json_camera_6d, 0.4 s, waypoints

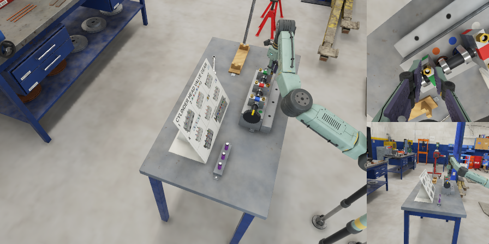R 457 -270 1353, 2 60 80, -82 46 -33, 22. Base. Camera 1107, -3 -60 -80
{"arm": {"position": [0.457, -0.270, 1.353], "rotation": [0.570, 0.647, -0.506, -0.822, 0.464, -0.331], "gripper": 0.022}, "base": [0.000, 0.000, 0.000]}

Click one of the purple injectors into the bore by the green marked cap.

{"arm": {"position": [0.455, -0.278, 1.340], "rotation": [0.569, 0.648, -0.507, -0.822, 0.464, -0.330], "gripper": 0.021}, "base": [0.000, 0.000, 0.000]}
